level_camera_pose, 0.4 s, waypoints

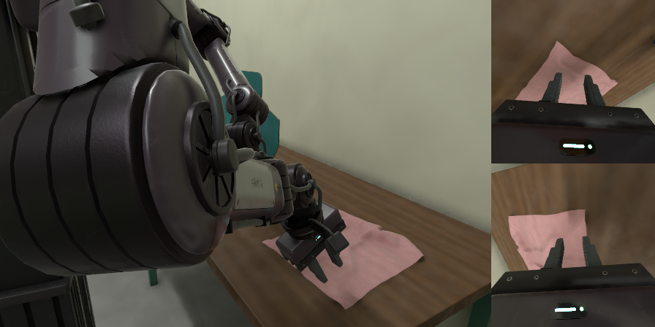R 151 381 514, 43 87 24, -74 49 -45, 31. L 70 362 695, 39 90 19, 32 -33 89, 37. Base. Camera 446, 0 33 94, 100 0 0
R538595378543587524426549455031 L517591424539590519532467589037 B500500500

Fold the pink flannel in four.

R544585381534592519420539454040 L524583428529595514552472581040
